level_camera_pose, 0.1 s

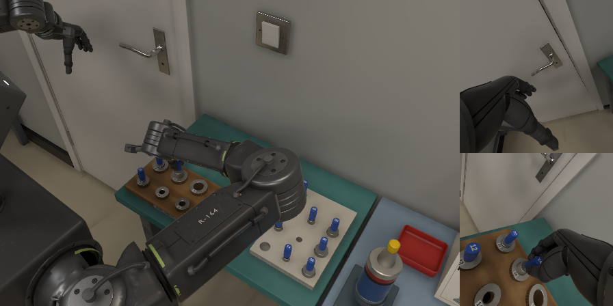R -135 775 707, 0 100 0, 21 0 98, 7, tips 13 28 104, 20 46 105, 5 48 105, -8 35 47, -18 35 42. L -374 580 880, 0 100 -1, -25 -1 -97, 81, tips 13 10 103, 18 -89 104, 3 -90 105, -11 -90 102, -24 -88 86. Base. Camera 846, 0 72 69, 100 0 0
R466694427500600500521500598007t500500500i500500500m500500500r500500500l500500500 L406645470500600499475499403081t500500500i500500500m500500500r500500500l500500500 B500500500

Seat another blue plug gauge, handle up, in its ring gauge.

R466695427500600500521500598000t501513496i498494498m500494497r500499501
